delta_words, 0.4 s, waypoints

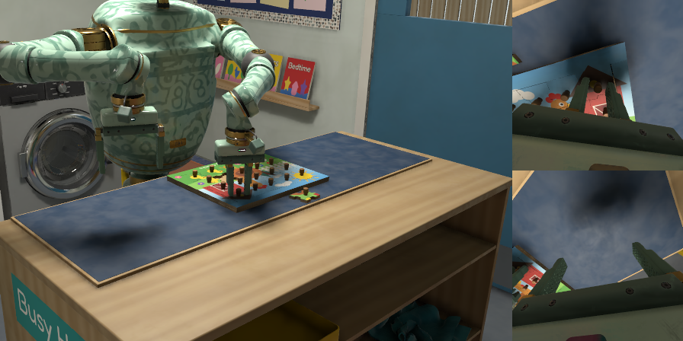R -253 421 1194, 0 100 0, -94 0 -33, 110. L -26 522 1322, 0 100 -1, -97 0 -25, 29. Base. Camera 560, 1 34 94, 100 -3 0

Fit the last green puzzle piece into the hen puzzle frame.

R right 0 L right 6 up 31 away 2 ccw 2 B500500500
